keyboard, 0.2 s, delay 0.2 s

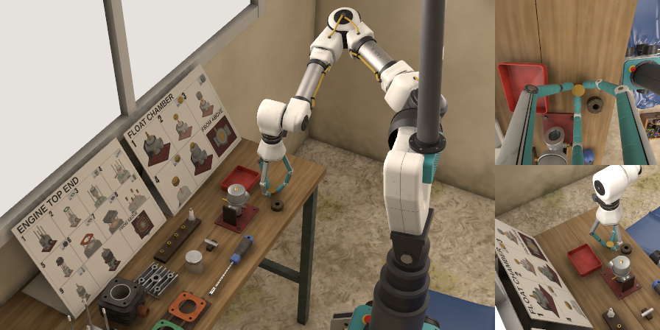R 56 1522 1643, 0 100 0, 54 0 -84, 23, tips 0 -16 199, 16 9 199, -16 9 199. Camera 1544, -1 65 76, 100 1 0

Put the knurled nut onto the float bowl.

> a19 r36 s17 q17 x15
